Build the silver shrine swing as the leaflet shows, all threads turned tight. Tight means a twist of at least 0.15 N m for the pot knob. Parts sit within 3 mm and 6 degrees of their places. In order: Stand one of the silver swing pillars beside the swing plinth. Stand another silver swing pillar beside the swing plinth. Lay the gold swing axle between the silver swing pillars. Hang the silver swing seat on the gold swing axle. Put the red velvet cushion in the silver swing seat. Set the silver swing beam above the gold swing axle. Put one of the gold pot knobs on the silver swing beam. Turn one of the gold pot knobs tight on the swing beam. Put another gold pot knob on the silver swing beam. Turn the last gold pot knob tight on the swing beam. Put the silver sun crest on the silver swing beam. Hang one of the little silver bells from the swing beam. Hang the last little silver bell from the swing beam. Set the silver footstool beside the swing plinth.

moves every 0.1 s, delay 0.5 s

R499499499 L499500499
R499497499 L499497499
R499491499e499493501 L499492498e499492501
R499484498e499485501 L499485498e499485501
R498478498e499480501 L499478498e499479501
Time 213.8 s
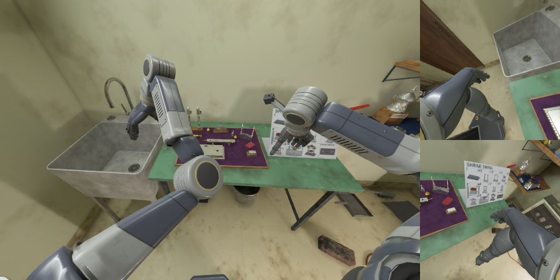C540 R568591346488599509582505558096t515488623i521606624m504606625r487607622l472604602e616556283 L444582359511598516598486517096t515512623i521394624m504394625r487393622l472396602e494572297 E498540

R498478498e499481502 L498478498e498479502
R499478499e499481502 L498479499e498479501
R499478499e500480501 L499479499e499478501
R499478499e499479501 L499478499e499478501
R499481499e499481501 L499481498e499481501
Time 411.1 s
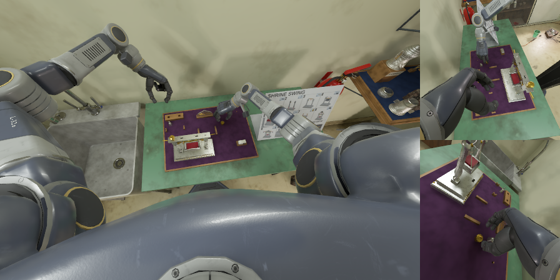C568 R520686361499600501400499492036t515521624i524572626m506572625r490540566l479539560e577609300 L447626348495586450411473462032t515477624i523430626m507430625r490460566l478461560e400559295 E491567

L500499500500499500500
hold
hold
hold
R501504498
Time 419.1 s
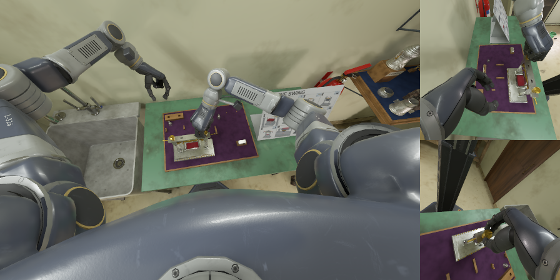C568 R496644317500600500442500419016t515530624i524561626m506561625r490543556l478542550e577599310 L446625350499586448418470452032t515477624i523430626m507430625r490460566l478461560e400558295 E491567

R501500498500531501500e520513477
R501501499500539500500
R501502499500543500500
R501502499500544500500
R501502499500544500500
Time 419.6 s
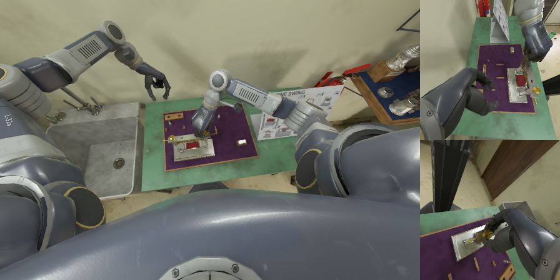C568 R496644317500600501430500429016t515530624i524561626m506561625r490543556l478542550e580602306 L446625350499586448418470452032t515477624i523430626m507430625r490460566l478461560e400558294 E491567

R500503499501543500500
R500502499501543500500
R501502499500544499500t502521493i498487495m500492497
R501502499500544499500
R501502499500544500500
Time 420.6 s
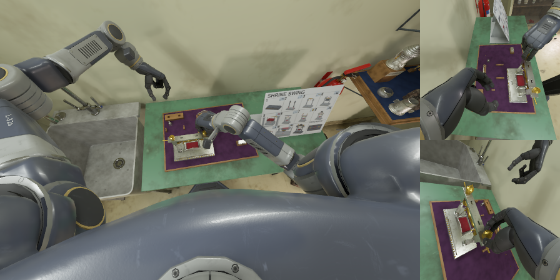C568 R496644317499600501434499575015t514530624i524560625m507561625r490543556l478542550e578625266 L446625351499586448418470452032t515477624i523430626m507430625r490460566l478461560e400559295 E491567

hold
hold
hold
R501501499500501500500t502511497i499494498m500495498
R501501498500502500500t499500500i500499500m500500501
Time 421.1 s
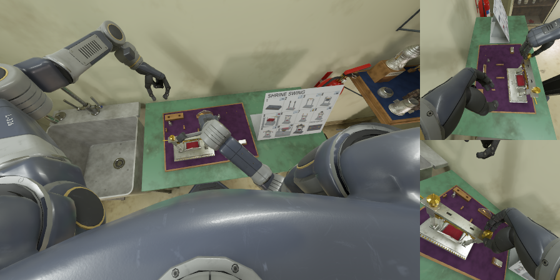C568 R496644318499600501484499599016t514530624i524560625m507561625r490543556l478542550e558631253 L446625351499586448418470452032t515477624i523430626m507430625r490460566l478461560e401559295 E491567

R501501498500502500500t500499500i500502500m500502500
R501501499500502500500t500498500i500503500m500503500
R501501499500502500500t500497500i500504500m500504500
Rt501494500i500508500m500507500r500499502l500499501
R501500498500493500500r500496504l501498505
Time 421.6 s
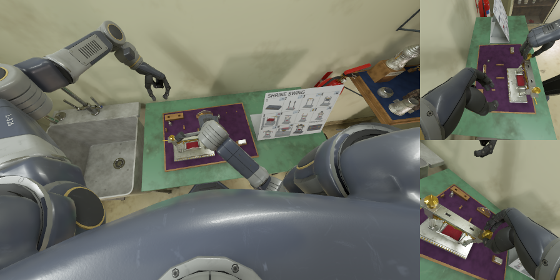C568 R496644317500600501486499599017t514529624i525561626m506561625r490543556l478542550e557631252 L446625351499586448418470452032t515477624i523430626m507430625r490460566l478461560e400559295 E491567

R501500499500482500500t501498500i499504500r500499505l500498504
R501500500500470500500r500499503l501498504e545491535
R501500499500461500500r500500506l500499504
R502500498500458500500
R501500497499458500500r500499505l500500503
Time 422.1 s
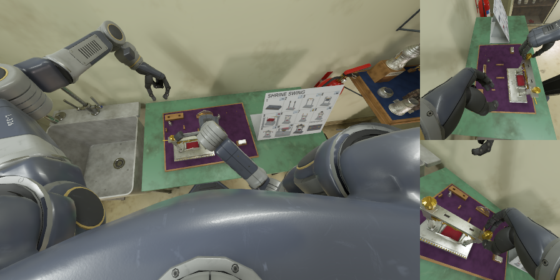C568 R496644317500600501484499599030t514523625i525569626m506568625r490542557l478541552e559631253 L446625351499586448418470452032t515477624i523430626m507430625r490460566l478461560e401559295 E491567

R500499498499458500500r500500502l501500502
R499499499500457501500e524475534
R499499499500457501500
R500499499500458500500
R500499500500458501500
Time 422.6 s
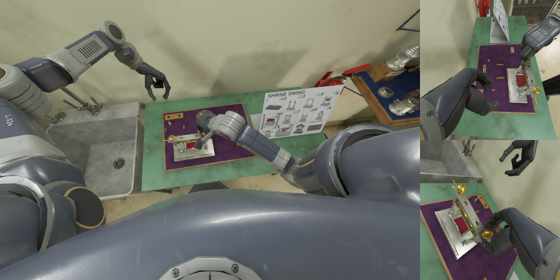C568 R496645317501600500424500565031t515523624i524570626m506570625r490540565l478539558e582622271 L446625350498586448418470452032t515477624i523430626m507430625r490460566l478461560e400558295 E491567

R500499499500458501500
R500499498500458500500
R500499498500457500500
R500499498499457500500
R500499498499458500500
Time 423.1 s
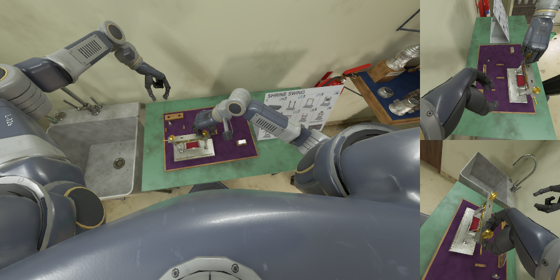C568 R496645317501600501401501489031t515523624i524570626m506570625r490540566l479539559e590608292 L446625350498586448418470452032t515477624i523430626m507430625r490460566l478461560e400558295 E491567

R500500499500458500500e468481529
R501500499500458500500
R501499498500458500500
R501499498500458500500e464482518
R501500499501458500500e465477518
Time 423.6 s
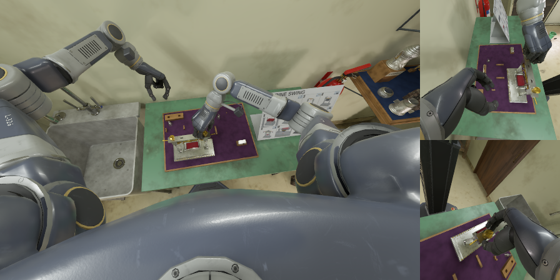C568 R496644317500600500440500420031t515523624i524570626m506570625r490540566l479539559e578598310 L446625350499586448418470452032t515477624i523430626m507430625r490460566l478461560e400558295 E491567

R501500499501459500500e467472517
R501500499500467500500e472471514
R501499499500477500500
R501500499500488500500e489490503
hold
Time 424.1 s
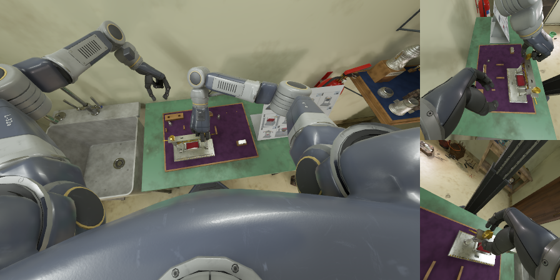C568 R496644317500600501517501401031t515523624i524570626m506570625r490540566l479539559e560588321 L446625350499586448418470452032t515477624i523430626m507430625r490460566l478461560e400558294 E491567

R502500499500500500500
hold
R501499499
hold
Rt500506500i500494500m500495500
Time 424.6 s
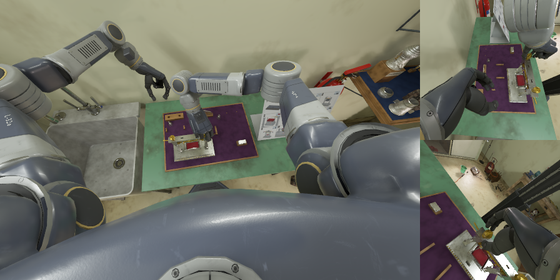C568 R496645317500600501552501415031t515523624i524570626m506570625r490540566l479539559e551579325 L446625350499586448418470452032t515477624i523430626m507430625r490460566l478461560e400558294 E491567

R501500499500499500500
R501500499500498500500i500494500m500495500
R501500499500497500500t500505500i500493500m500494500
R501499499500497500500t500499500i500494500m500495500
R501499499501498500500t500499500m500497500e497495502
R501500499501498500500t501507498i499497498m500498498e496491503
R501500499500498500500t501514496i499497498m500497498r500500497l500501498e496492502
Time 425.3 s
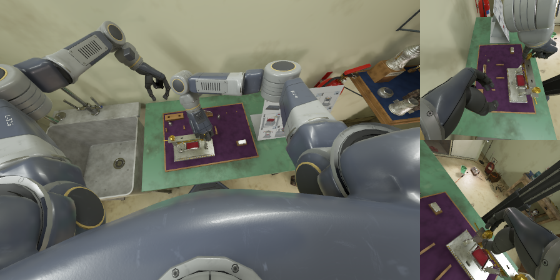C568 R496645317500600500553500415022t515528625i524565626m506566626r490540566l479539559e551579325 L446625350499586448418470452032t515477624i523430626m507430625r490460566l478461560e400559294 E491567

R501500499500503500500t501518495i499495498m500496498l501500497e500496501
R501499499500512500500m500495498r500500497e507501500
R501499499500524501500t501514496i499492497m500493497r500500497l501500498
R501499498500535501500r500500497l500500498e527510496
R501499498500541501500l500500498
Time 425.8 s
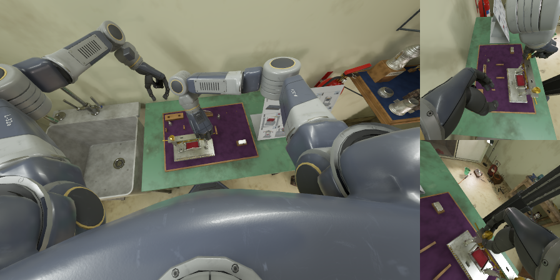C568 R496644317500600501557501418018t515528625i524560626m506562625r490540566l479539559e550576326 L446625350499586448418470452032t515477624i523430626m507430625r490460566l478461560e400558294 E491567

R501499499500542501500t502514496i498493498r500500497l500500498
R500499499500542500500
R500499499500543500500t503514496r500501497l500501498
R500499499500543501500e539512481
R501499499500542501500
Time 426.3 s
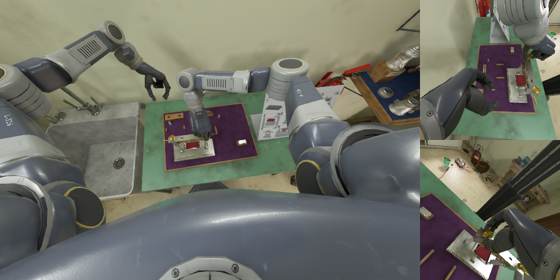C568 R496645317500600501518501402016t514530624i524560625m506563625r490540561l479539555e562579324 L446625350499586448418470452032t515477624i523430626m507430625r490460566l478461560e400558294 E491567

R501499499500542500500r499501498l500501499e534507479
R500499499500542500500
R500499499500542500500
R500499499500543500500
R500500498500543500500r500502499l500501499
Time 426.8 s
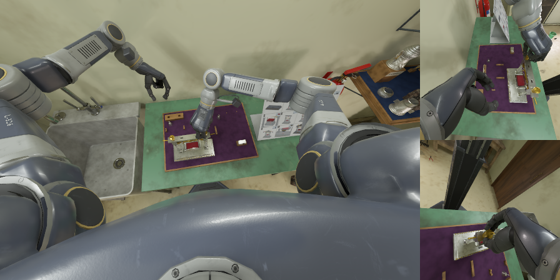C568 R496645317500600501440500420016t515530624i524561625m506563625r490541558l479540552e583587315 L446625350499586448418470452032t515477624i523430626m507430625r490460566l478461560e400558294 E491567

R500500498500542500500
R500499499500542500500
R500499499500543500500
R500499500501543500500
R500499501501543500500
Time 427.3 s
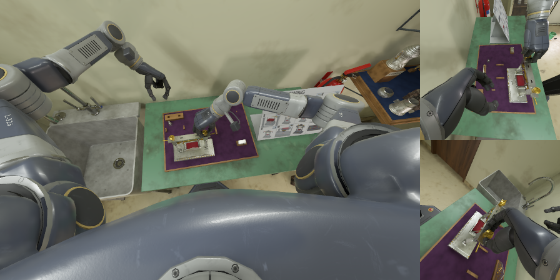C568 R496645317501600501401501489016t515530624i524561625m506563625r490542556l478541551e597591303 L446625350499586448418470452032t515477624i523430626m507430625r490460566l478461560e400558295 E491567

R500499500501543500500
R501499500501543500500
R501499500500539499500
R502499499500530499500
R502499498500518499500
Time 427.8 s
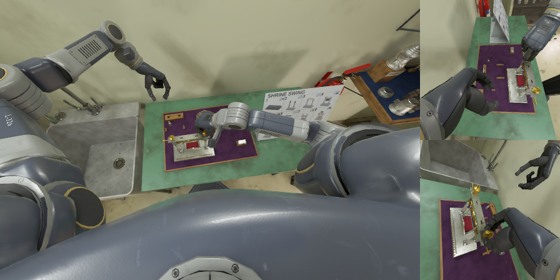C568 R495645317500600500423500564016t515530624i524561625m506563625r490543556l478542551e591610288 L446625350498586448418470452032t515477624i523430626m507430625r490460566l478461560e400558295 E491567

R502499499501508499500
hold
R502499499500500500500
hold
hold
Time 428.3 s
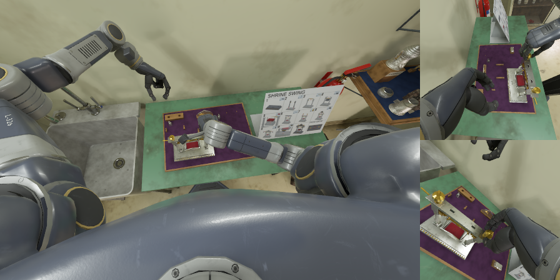C568 R496644317499600500481500598017t515530624i524561626m506563625r490543556l478542551e573624279 L446625350499586448418470452032t515477624i523430626m507430625r490460566l478461560e401558295 E491567

Rt501507499i499496499m500496499
R501499499500502500500t500501500i500500501m500499500
Rt500499500i500502500m500502500
R501499499500502500500t500497500i500503500m500503500
R501500499500502500500t500496499i500504499m500504499
